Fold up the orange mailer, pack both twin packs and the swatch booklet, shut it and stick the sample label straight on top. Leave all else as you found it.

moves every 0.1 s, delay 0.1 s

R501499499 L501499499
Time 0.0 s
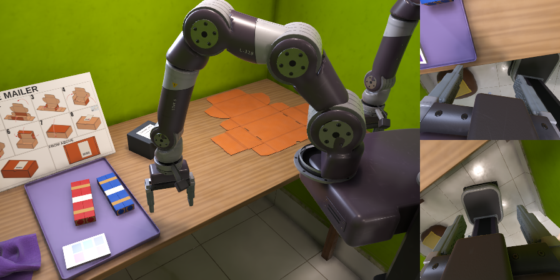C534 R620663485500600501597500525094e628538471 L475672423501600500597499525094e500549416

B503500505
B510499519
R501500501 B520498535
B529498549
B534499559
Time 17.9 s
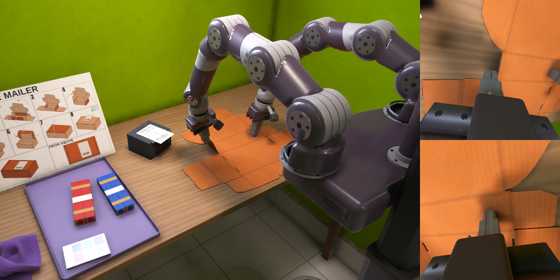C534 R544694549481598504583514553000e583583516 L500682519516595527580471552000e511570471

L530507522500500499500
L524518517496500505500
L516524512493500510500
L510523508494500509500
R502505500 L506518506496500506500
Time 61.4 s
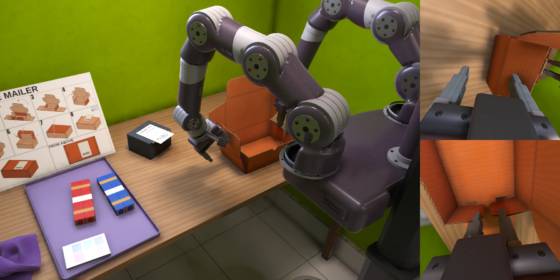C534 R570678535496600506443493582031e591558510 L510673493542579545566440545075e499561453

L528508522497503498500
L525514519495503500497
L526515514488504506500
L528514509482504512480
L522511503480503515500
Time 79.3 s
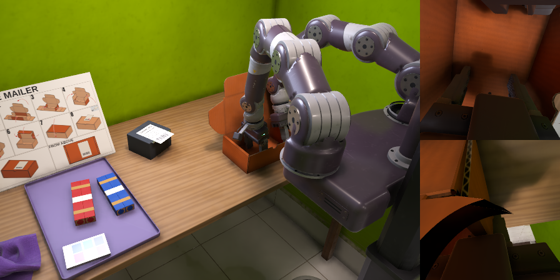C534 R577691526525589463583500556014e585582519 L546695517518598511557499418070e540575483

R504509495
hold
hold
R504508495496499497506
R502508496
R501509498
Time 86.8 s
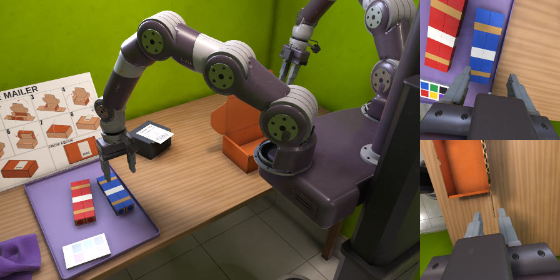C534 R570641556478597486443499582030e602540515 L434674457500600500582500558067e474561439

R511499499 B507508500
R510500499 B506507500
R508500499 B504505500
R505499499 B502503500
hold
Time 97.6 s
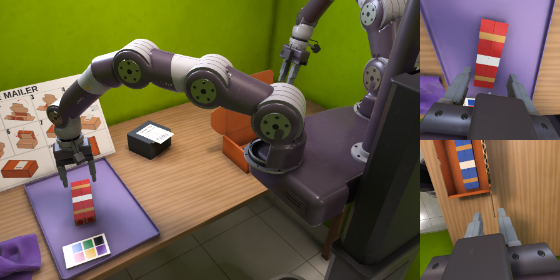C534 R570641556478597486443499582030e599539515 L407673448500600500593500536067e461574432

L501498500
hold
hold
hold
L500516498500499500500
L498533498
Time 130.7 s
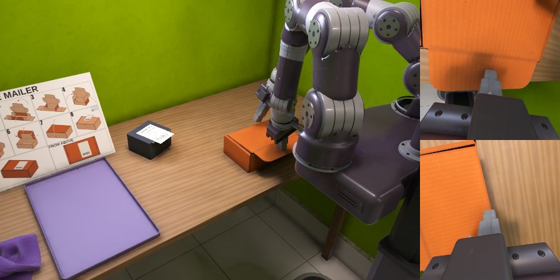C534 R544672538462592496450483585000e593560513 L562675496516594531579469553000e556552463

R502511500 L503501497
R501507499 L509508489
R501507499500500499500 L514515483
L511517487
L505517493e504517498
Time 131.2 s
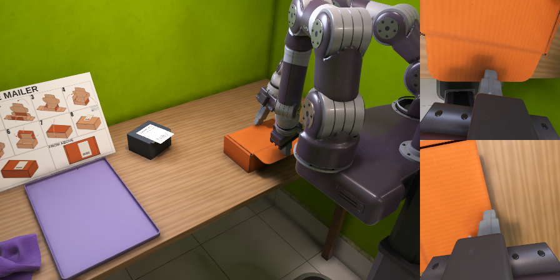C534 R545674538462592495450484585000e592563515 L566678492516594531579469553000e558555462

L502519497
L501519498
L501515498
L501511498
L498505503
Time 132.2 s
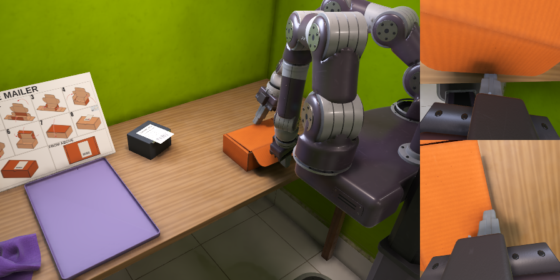C534 R544674539462592496450483585000e593563514 L566687491516594530579470553000e557564464

R503503496 L491478516
R502502496 L491479516
R502503497 L491484516
L490489516
R502504497500500501500 L490494516503499501500
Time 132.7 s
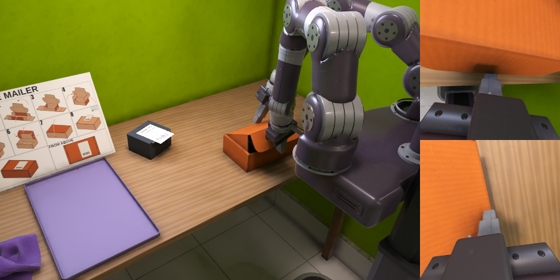C534 R544673539462592496450483585000e593562514 L561677498516594530579470553000e555555465

R502504497502501502500 L490497516504498503500
R501504497504502502500 L490498515505498504500
R502505497505502503500 L491498513505498504500
R502505497506503505500 L494498509504499502500
R502506497508504506500 L498498504
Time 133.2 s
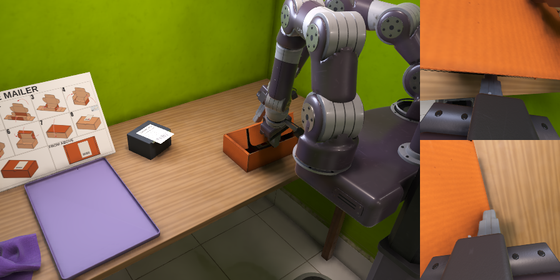C534 R544672540458591503453475585000e594562512 L557676505511593536579470554000e554556464

R502506496508504506500 L500499500
R503507495507504505500 L502498498
R503507495505503503500 L503498496
R503508495504502502500 L504497495
R503508495502502502500 L506498492
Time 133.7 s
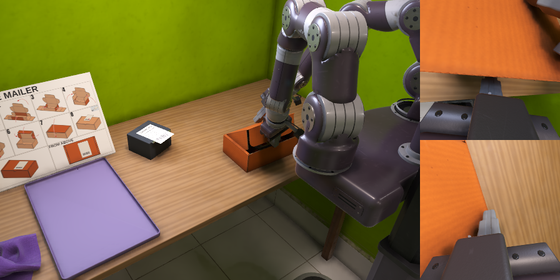C534 R544672539450584519462459583000e602567502 L557676505511592537579469553000e554556463

R503508496 L507499491
R502507497 L504500493
hold
hold
hold
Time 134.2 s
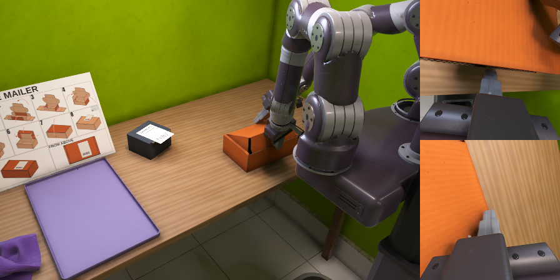C534 R545673539448582522464455582000e604569499 L560676501511592538579469553000e556556461

L506491490500500501500
L507481481501500502500
L488477477502502505500e500480467
R502503496 L466476476504505509500e489482464
R505486489493498499500 L453476476504506512500
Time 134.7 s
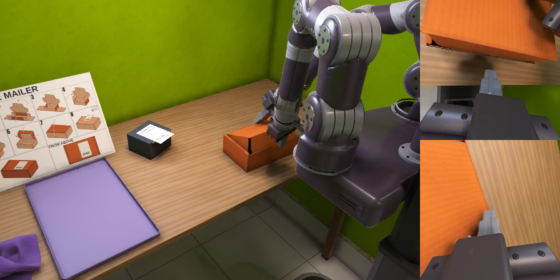C534 R545673539448582522464455582000e604569499 L558669495508591540581471551000e557550452

R510467480487497499500 L449476477504506513510
R518463467491498499500 L448479482504508516506
R524473455 L447481489504510521503
R523488456 L444486497503514526500
R519503465 L441490505502517529511
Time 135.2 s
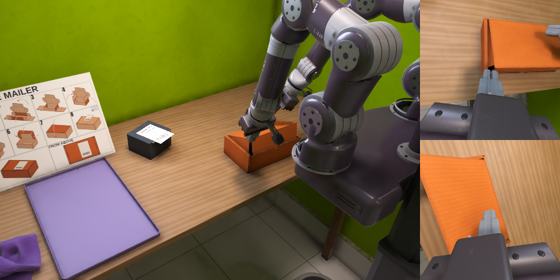C534 R551660525448585511462465586000e608552494 L531658487491586550593489535004e549543435

R510519481 L439494512501518531500
R503529494 L440495514499518533506
R501529499 L443497514495516534500
R501524499499500500500 L446499514491514535505
R502517499 L450500515487512535500
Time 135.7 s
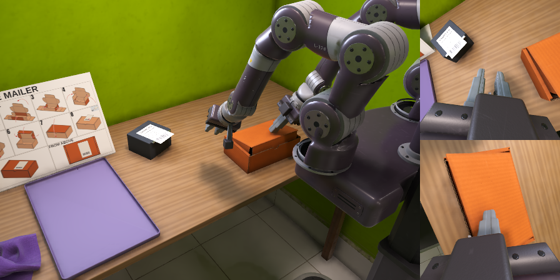C534 R555669515448585510461466586000e611560489 L499655494465572560591542502021e544554433

R502512500 L452501516485511535506
Re494503504 L453502516484510536500
R502498500 L457501514485509534500
R503481502 L474500508491505521500
R506463507 L492499502497501508500
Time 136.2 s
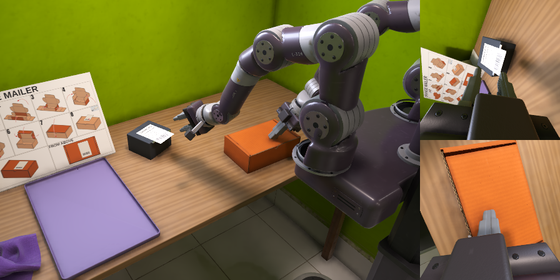C534 R556675515448585510461466586000e609563491 L474657505437553557544585470032e536569442

R516465519
R526477531
R531485539
R532486542
R532486541500500500500
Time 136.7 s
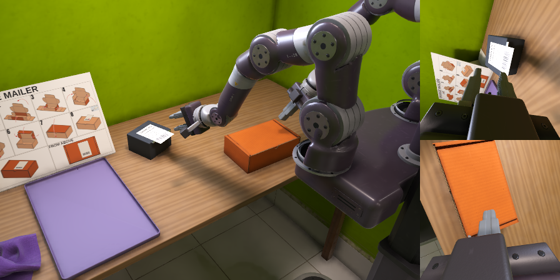C534 R566660528448585510461466586000e616549498 L472657506434550557538587468032e535570444

R530487538
R520492523
R508497507
hold
hold
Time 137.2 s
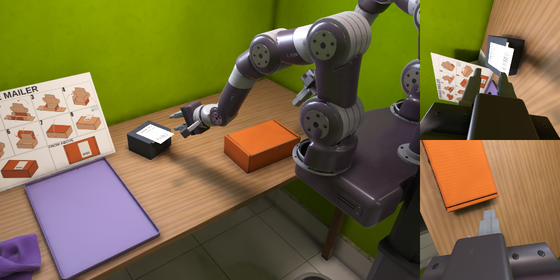C534 R579656542448585510461466586000e623546507 L472657506434550556538587468032e535570444

hold
R501499500
L500508500504500505500e494513507
L499524502511500514500
L498535503515500520500
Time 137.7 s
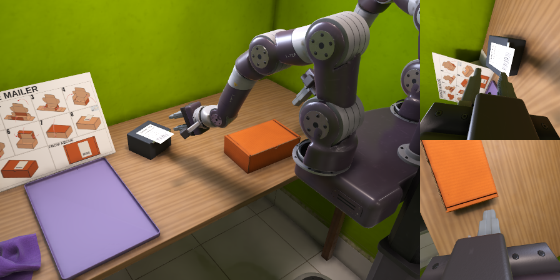C534 R579655542448585510461466586000e623545507 L471658506433547558535589470032e534572445

L498536503515500521500
L498534502514500519500
L493524504510500513500
Re500500502 L485512508505500506500e488531507
L483504509
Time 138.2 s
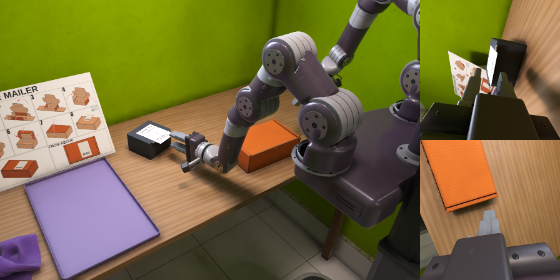C534 R579655543448585510461466586000e623545507 L468676510424508565506600495032e530608451

L487500506
L493498503
L498499501500500500500
hold
hold
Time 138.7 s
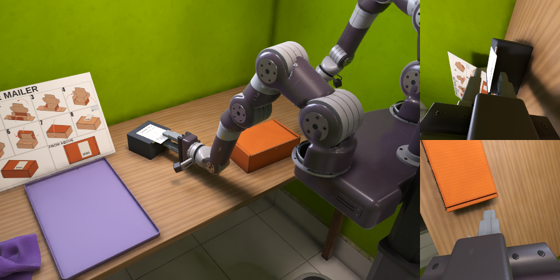C534 R579655542448585510461466586000e623545507 L462677513424505565504600496032e527612453

L500500499500500500468
L500501499
hold
L502498499
L509494495
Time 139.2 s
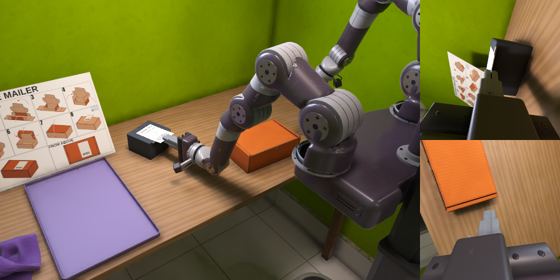C534 R579655542448585510461466586000e623545507 L462678513424505565504600497000e527612453

L516490491
L518482489
Re500500500 L518476489e506474499
L518471489
L520469491
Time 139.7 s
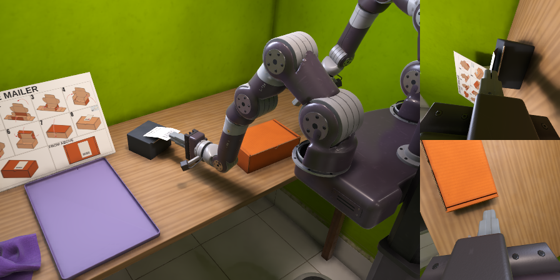C534 R579655542448585510461466586000e623545507 L469671508424506565504600496000e530603452

L527474498501503501500
L536481507501505501500
L546488516500507500500
L553493523500509500500
L556496526500510501500
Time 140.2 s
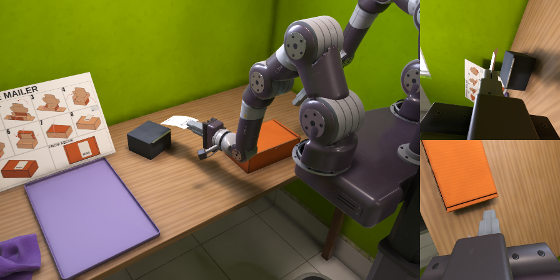C534 R579655542448585510461466586000e623545507 L487659509429506570505600496000e539589451

L557497526500510500500
L557497526500510500500
L557497526500511500500
L557497525500511500500
L557497525500511500500
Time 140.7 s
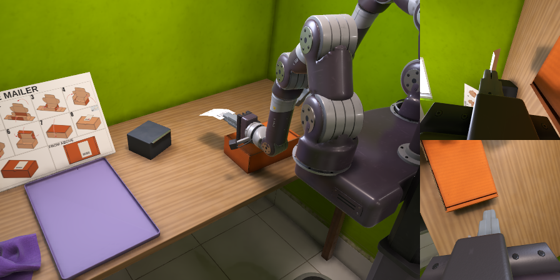C534 R579655542448585510461466586000e623545507 L518658521442507581504600494000e555587457

L557497526500510500500
L553497524500510499500
L534498514
L512499504500503500500
hold
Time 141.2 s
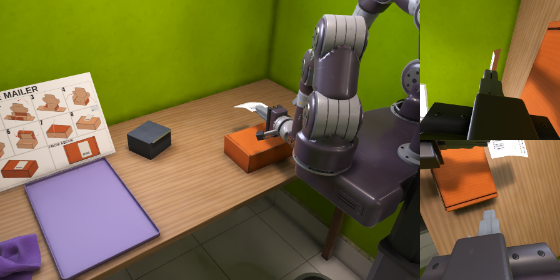C534 R579655543448585510461466586000e623545507 L546657532456507589503600494000e569587460

hold
hold
hold
L500498499
hold
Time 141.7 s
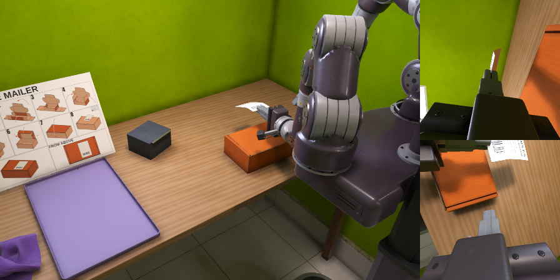C534 R579655542448585510461466586000e623545507 L546657532457507590503600494000e569587460

hold
hold
B496500500
B484500500
B468500501
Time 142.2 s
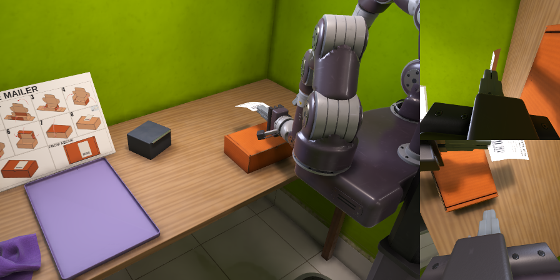C534 R579656542448585510461466586000e623545506 L546657532457507590503600493000e569586459

B457501501
B454501500
B459501500
B471500501
B487500501
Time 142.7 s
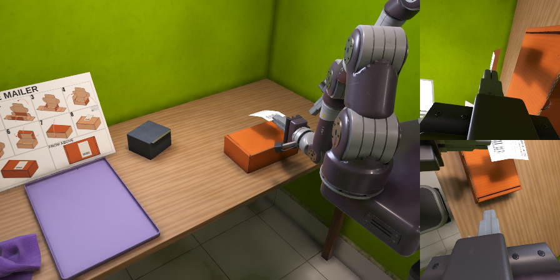C534 R592655523448585511461465586000e635545488 L559656512457506590503600494000e581586441

hold
hold
hold
hold
hold
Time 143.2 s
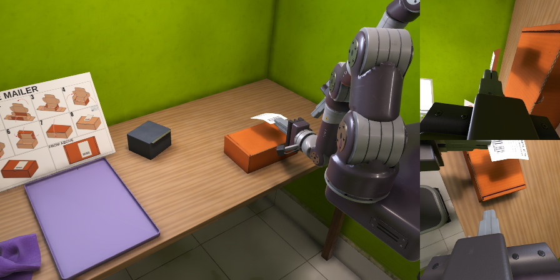C534 R592656522448585510461466586000e636546486 L559657512457507590503600493000e582586439

hold
hold
hold
hold
R482501504500500499500 L501508499
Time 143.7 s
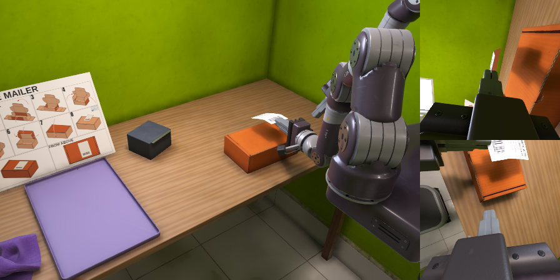C534 R592656522448585510461466586000e636545486 L559657511457507590503600493000e582586439

R463504510499500498500 L501517500e500515511
R455506513499500497500e482505509 L499520501500501500500e500517515
R455505514499500498500 L499519501e500516513
R455504512499500498500 L501517499
R456503511500500498500 L502514499
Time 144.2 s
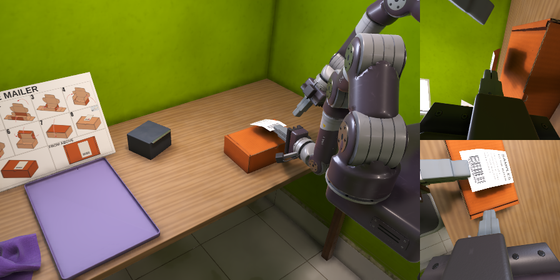C534 R575658528451587508460469586000e624550491 L559665512457507590503600494000e583594444

R458508507 L501514498
R459511501500500499500 L500512499
R460516493 L500510499
R464520488 L500508499
R479522490 L500505499
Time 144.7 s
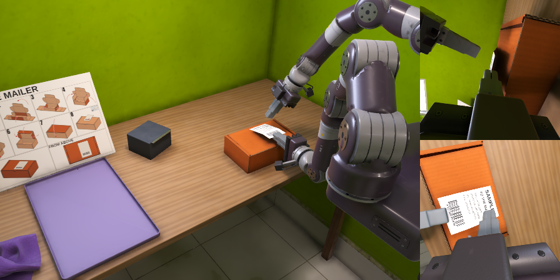C534 R552664532454589506458472587000e608560494 L560673512457507590503600494000e583601445

R493522496 L501501499
R500518499
R501512500
R501506499 L500499499
hold
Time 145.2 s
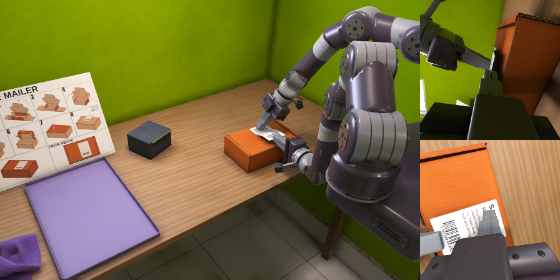C534 R546674530453588507459472587000e604570495 L560674512457507590503600494000e583602445

hold
L500497499500500500510
L500495498500500500512
R501504499 L501495497
L503496495
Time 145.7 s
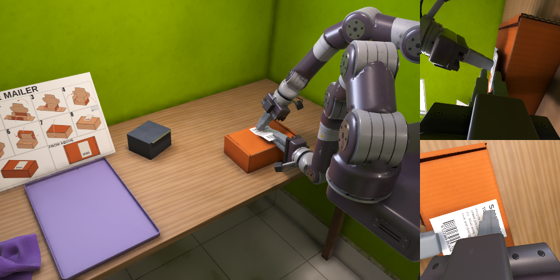C534 R546674530453588507459471586000e604570495 L560673512458507590503600494012e583601445

L506497488
R502502499 L506498481
R503494497 L491495474
R505487494e501495499 L472491469500500500503e476490500
R508490487 L463488467499500499500
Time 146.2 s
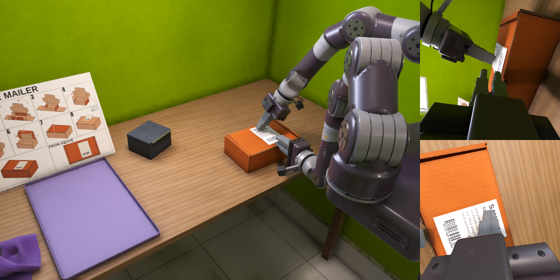C534 R546673529453588507459471587000e604569494 L559671503458508590503600493012e583599443

R512499482 L462487467498499498510
R509508487 L461486468494497496500
R504513495500500500500 L460484470490495494511
R502510499 L460484472488494493500
R501502499 L461484472488494493511
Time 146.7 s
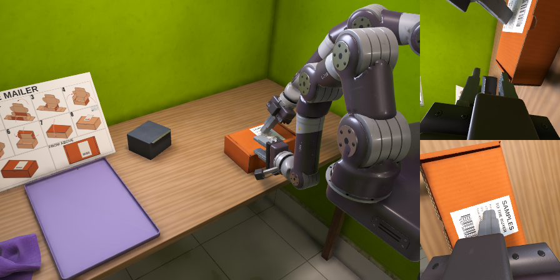C534 R549674524453588507459471587000e606568491 L537664487455520587510598483036e563584439

R503494497 L460484471488495493500
R506486493 L463485473488495493500
R512488484 L478490482493497495500e484475486
R517499477e507493488 L493495493e493491498
R512510484e502503494 Le498499503
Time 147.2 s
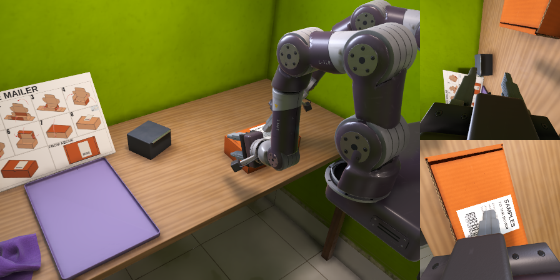C534 R552671520453588507459471587000e608563488 L518657475452542577523591465047e548564428

R505515494
R501511499
hold
hold
hold
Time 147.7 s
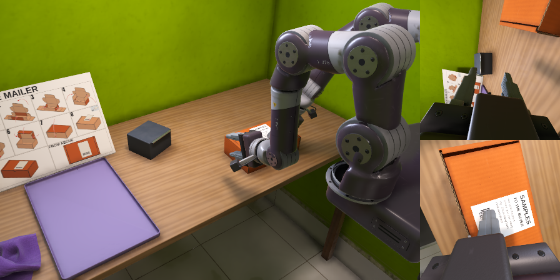C534 R554675516453588507459471587000e608565487 L518657475452542577523591465047e547563428

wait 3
L501500501
hold
L501499500
hold
R502500500500500500510
R508482502500500500507
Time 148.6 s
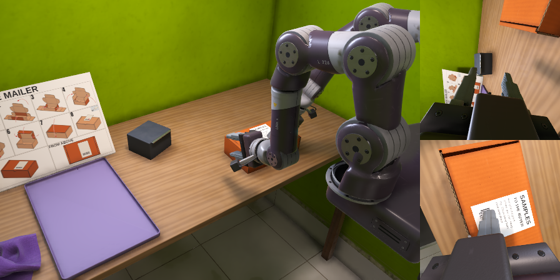C534 R554675516453588507459471587000e608565487 L518657475452542577523591465047e547564428

R518464504500500500509
R534462511
R551474515500500500515
R557481518
R558482519499500499514
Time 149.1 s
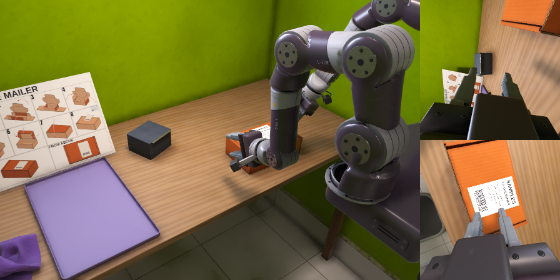C534 R569661520453588508459470586032e619552487 L518657475452542577523591465047e547564428

R558482519
R554483517
R534490510
hold
R501499500
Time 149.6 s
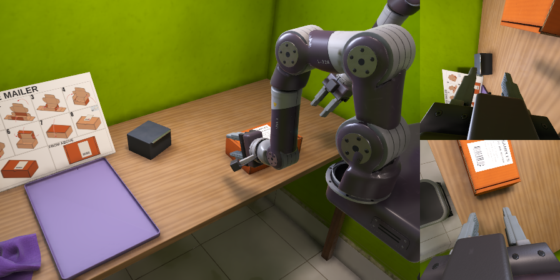C534 R597653527453588507459471587046e637543490 L518657475452542577523591465047e547564428

R500499499500500500500
hold
hold
hold
hold
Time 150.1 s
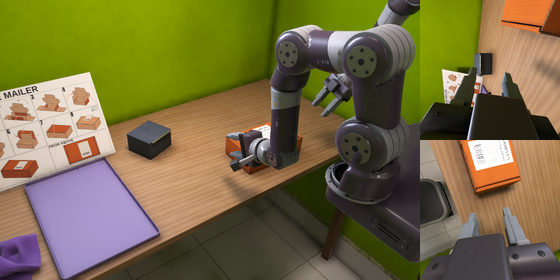C534 R597653527453588507459471587046e637543490 L518657475452542577523591465047e547564428

hold
hold
hold
hold
hold
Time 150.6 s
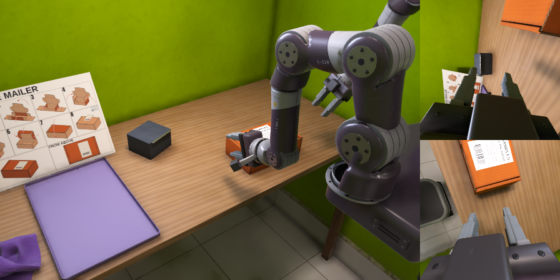C534 R597653527453588507459471587046e637543490 L518657475452542577523591465047e547564428

hold
hold
hold
hold
hold
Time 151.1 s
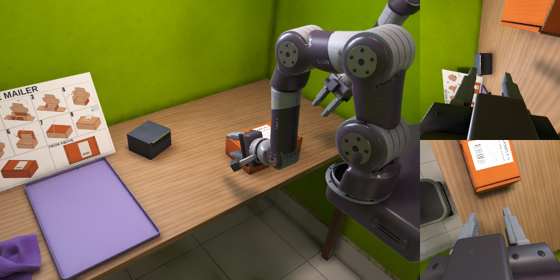C534 R597653527453588507459471587046e637543490 L518657475452542577523591465047e547564428

done
